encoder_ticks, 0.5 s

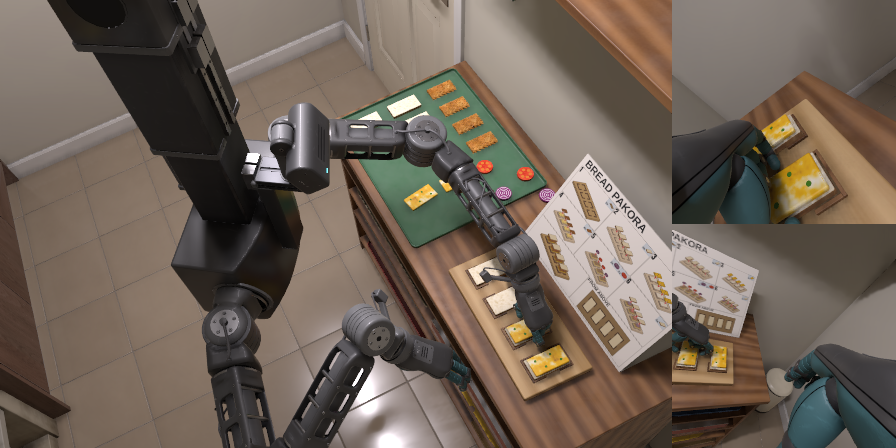R joints 90 68 -58 128 -102 96 -124, 451 -252 1134, 0 0 -100, 100 0 0, 96, tips 15 -12 123, 21 106 124, 4 106 125, -13 107 122. L joints 79 19 -94 69 88 -44 -8, 640 -12 834, -1 1 -100, -56 83 1, 37, tips 15 -11 112, 15 -82 113, 6 -44 73, -10 -40 65. Torso joints 283. Base. Camera 541 -691 2404, -23 49 -84, 97 21 -14
3074,2821,1385,3504,886,3136,634,96,15,-12,123,21,106,124,4,106,125,-13,107,122,2952,2269,981,2831,3049,1553,1960,37,15,-11,112,15,-82,113,6,-44,73,-10,-40,65,283,0,0,2048

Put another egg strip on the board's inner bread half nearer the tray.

3074,2820,1385,3505,886,3136,635,96,15,-12,123,21,106,124,4,106,125,-13,107,122,2980,2366,994,2951,3040,1523,1991,37,15,-11,113,15,-83,114,6,-44,74,-10,-40,66,283,0,0,2048
